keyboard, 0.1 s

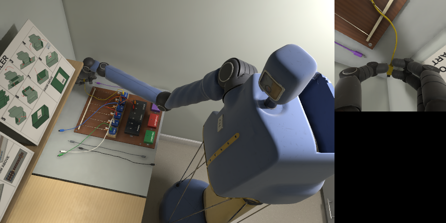R -398 1492 1184, -27 94 22, -89 -16 -44, 6, tips 0 -15 158, 15 12 159, -15 14 159. Base. Camera 1557, 10 83 55, 99 -12 0

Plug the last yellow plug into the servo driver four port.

> d6 r8 s3 i1 e4 j4 x6
